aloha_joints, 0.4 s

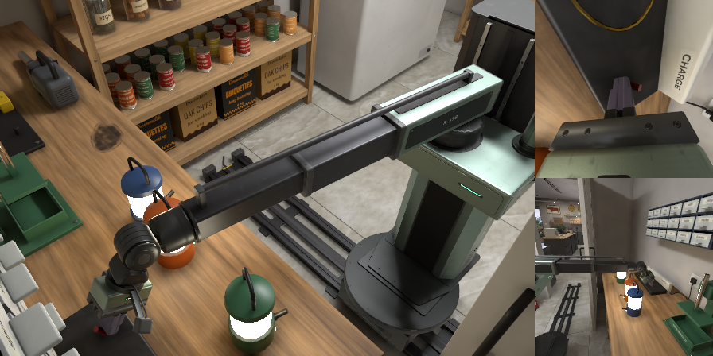R joints 10 215 215 7 -58 -102, 967 -141 953, 54 1 -84, 84 1 54, 0. Torso joints 638. Camera 1003 357 1751, -46 -52 -72, -75 67 -1
[0.172, 0.215, 0.215, 0.116, -1.013, -1.786, 0.00, 0.638]

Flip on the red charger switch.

[0.172, 0.217, 0.217, 0.121, -1.016, -1.797, 0.00, 0.638]
